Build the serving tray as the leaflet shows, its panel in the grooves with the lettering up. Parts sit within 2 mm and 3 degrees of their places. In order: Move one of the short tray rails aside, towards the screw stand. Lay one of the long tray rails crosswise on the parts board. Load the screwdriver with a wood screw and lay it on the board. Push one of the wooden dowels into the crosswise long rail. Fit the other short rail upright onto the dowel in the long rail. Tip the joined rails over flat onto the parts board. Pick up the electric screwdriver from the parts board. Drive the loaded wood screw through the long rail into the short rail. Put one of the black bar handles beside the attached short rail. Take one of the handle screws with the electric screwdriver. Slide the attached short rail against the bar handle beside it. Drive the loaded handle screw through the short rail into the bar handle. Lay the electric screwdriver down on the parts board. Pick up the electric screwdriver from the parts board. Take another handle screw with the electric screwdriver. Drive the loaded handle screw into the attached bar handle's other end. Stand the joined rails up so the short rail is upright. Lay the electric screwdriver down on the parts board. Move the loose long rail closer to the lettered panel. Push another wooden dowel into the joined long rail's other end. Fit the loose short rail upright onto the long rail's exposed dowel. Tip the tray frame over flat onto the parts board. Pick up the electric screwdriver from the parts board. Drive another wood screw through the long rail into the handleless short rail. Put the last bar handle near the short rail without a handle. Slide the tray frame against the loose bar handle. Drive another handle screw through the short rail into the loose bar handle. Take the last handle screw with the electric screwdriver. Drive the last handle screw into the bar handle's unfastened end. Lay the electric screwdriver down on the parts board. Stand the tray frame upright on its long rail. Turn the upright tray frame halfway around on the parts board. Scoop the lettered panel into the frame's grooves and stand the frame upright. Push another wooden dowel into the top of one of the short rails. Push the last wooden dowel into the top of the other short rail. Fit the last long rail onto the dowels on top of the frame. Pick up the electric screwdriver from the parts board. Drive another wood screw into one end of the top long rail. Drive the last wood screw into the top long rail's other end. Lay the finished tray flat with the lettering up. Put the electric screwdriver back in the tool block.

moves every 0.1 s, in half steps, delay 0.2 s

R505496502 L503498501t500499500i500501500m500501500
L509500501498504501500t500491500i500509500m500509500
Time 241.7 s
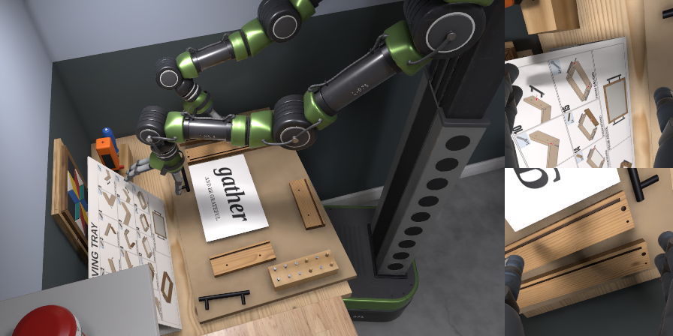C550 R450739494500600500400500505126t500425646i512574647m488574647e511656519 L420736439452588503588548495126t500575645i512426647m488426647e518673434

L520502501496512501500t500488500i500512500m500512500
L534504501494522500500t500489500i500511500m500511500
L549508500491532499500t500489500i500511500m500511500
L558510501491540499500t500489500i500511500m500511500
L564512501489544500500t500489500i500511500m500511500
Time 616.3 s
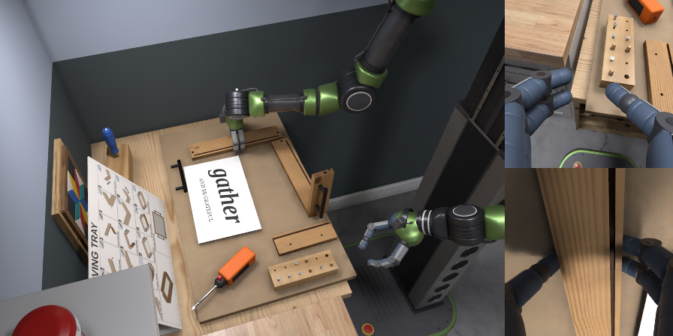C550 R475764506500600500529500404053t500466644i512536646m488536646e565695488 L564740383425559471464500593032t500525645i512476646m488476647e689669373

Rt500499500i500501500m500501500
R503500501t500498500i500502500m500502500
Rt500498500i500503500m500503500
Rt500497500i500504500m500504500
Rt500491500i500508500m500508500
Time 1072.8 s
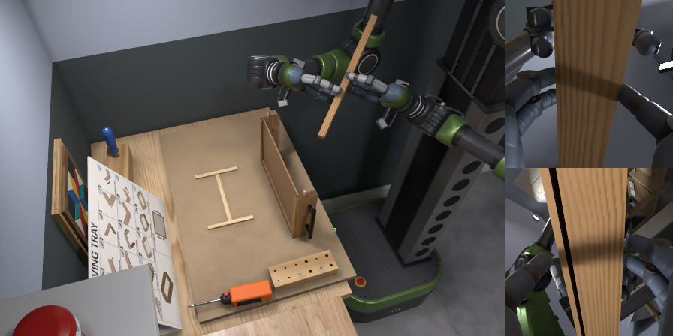C550 R544673459590514458515580558073t500455645i512545647m488545647e573695529 L553668465411487543483420442053t500535644i512464647m488464646e660676385

R438504539517512513500t500512500i500488500m500488500 L477584449492482473500
R448510538526518518500t500512500i500488500m500488500 L479592448488480466500
R459514534531522523500t500512500i500488500m500488500 L486588454482480462500
R468516530534524524500t500512500i500488500m500488500 L492574467478480461500
R470516530535524526500t500512500i500488500m500488500 L496564476475482460500
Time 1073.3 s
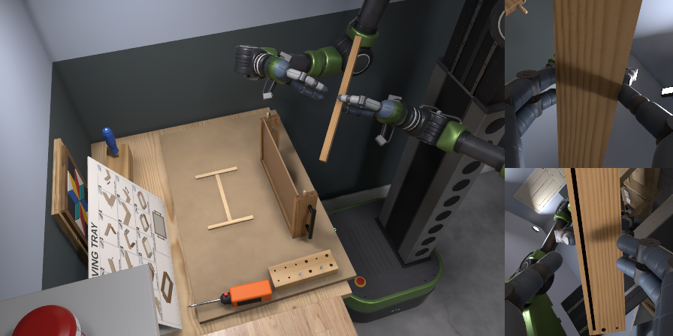C550 R531675466584526453514573566044t500469646i512531647m488530647e567694529 L548685455406507532475421444053t500535644i512464647m488464646e666675389

R470514528535524526500t500512500i500488500m500488500 L498552484475484460500
R467510527535524526500t500511500i500488500m500488500 L499546490475486460500
R467508527535524526500t500505499i500496499m500496499 L498538494474488458500
R468506529535524526500t500517493i500487495m500487495 L496532499474488458500
R470504528535524526500t500503499i500497499m500497499 L492526503474488458500
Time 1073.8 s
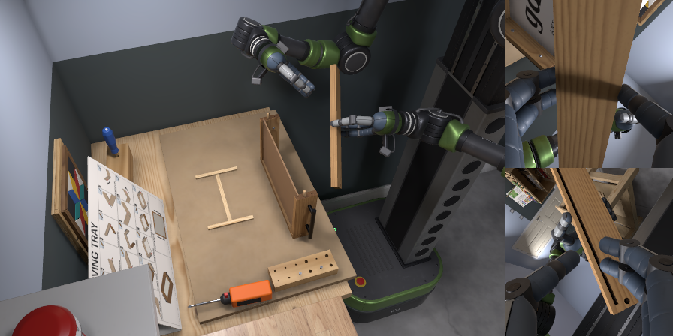C550 R524678471568553449515558580011t500486646i512514647m488514647e566694531 L547697450409539517458422454053t500535644i512464647m488464646e664675387

R470502528535524526500t500514494i500488496m500488496 L491522503474490458500
R467504527535524526500t500494503i500502502m500502502 L485518505478490457500
R465504527536524523500t500504498i500497499m500497499 L480514505480492456500
R468508529536524523500t500507497i500494498m500494498 L474510505482492455500
R468510529537524525500t500495503i500503502m500503502 L468508505483494453500
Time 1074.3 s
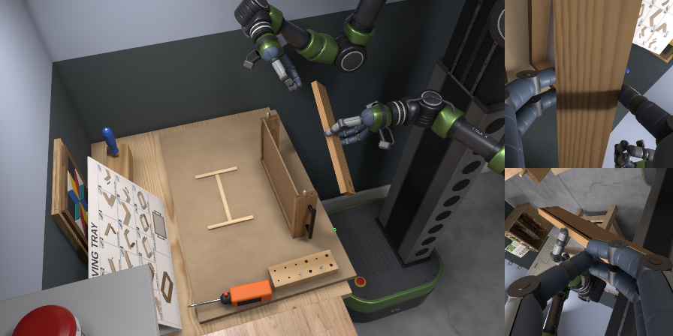C550 R516680476548575455521540589000t500493643i512508645m488508645e563693531 L545703450425566502438431462053t500535644i512464647m488464646e658682395

R468516529535522526500 L460504506487496452500
R468520529535522526500 L453498506491498452500
R468524530537522525500 L447494506495500451500
R470530530537522525500 L441490506497502450500
R470536530537522527500 L434488505500504451500
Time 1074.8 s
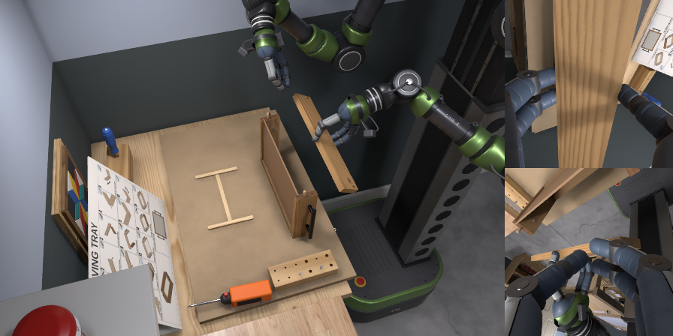C550 R509684482530590468530523593004t500489646i512510646m488510646e562693530 L538705451448585494421450465053t500535644i512464647m488464646e646693415

R470540530535522528500 L429486502501506451500
R474542528535522526500 L424484502504508452500
R478542527531520523500 L424482502507510453500t500462485i500534489m500534489
R483534523526516520500 L428490500508510457500
R487526517521512516500 L436502499506508464500
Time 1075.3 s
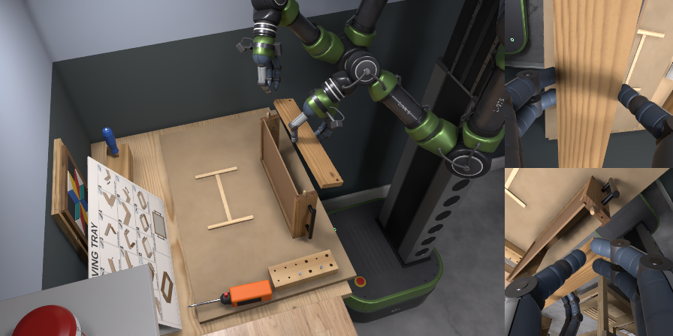C550 R502693489508599491543505590005t500489646i512510647m488510647e567694529 L522703451484599497407484468053t500535644i512464647m488465646e616697433

R493516511 L459520498504506475500
L480532499
L497530499
hold
hold
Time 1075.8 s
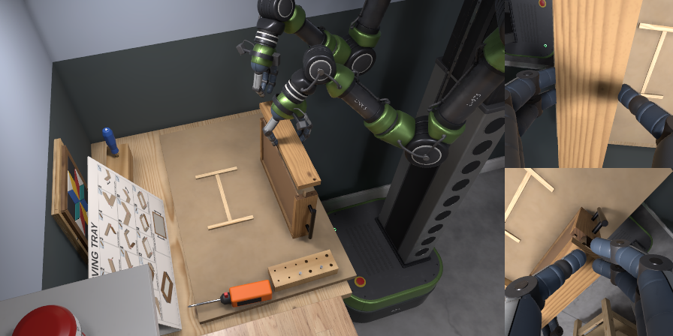C550 R499696491500600500548500588005t500489646i512510647m488510647e571695530 L514707451502600500404502472053t500535644i512465646m488465646e602695437

hold
hold
hold
hold
R504498499 L502496499
